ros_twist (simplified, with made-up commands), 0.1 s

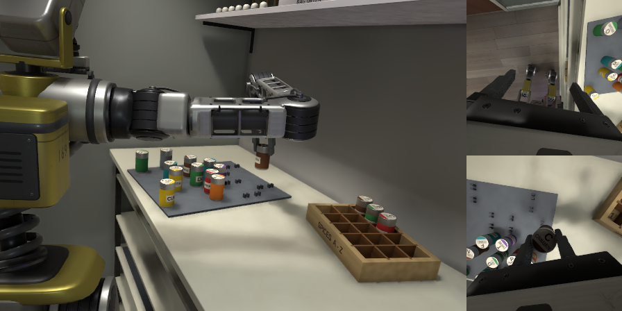R 349 -541 172, 20 -20 -96, -70 -72 0, 42. L 402 37 272, 0 0 -100, 0 -100 0, 110. Base. Camera -685 -275 444, 95 -16 -27, -14 -99 10

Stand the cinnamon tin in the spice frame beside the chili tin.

right_twist: {linear: {x: -0.215, y: -0.182, z: -0.002}, angular: {x: -0.01, y: 0.04, z: 0.21}}
right_gripper: {position: 0.036}
left_twist: {linear: {x: 0.000, y: 0.000, z: 0.000}, angular: {x: 0.00, y: 0.00, z: 0.00}}
left_gripper: {position: 0.110}
cmd_vel: {linear: {x: 0.000, y: 0.000}, angular: {z: 0.00}}
